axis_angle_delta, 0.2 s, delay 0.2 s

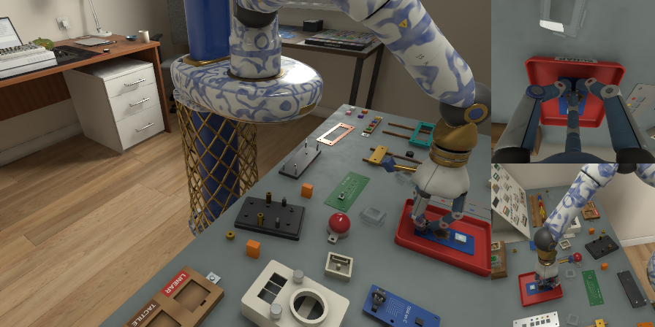R 583 9 27, 4 0 -100, 12 99 1, 11, tips 0 -13 147, 12 7 147, -13 7 147. Base. Camera 709 -555 480, -65 52 -56, 63 78 -2

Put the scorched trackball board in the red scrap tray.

position: 0.1 0.1 -0.3; rotation: 0.00 -0.97 0.26 0.1; gripper: 0.0; thumb: 0.0 0.1 0.0; index: -0.2 -0.1 0.0; middle: 0.3 -0.2 -0.1
base: 0.0 0.0 0.0
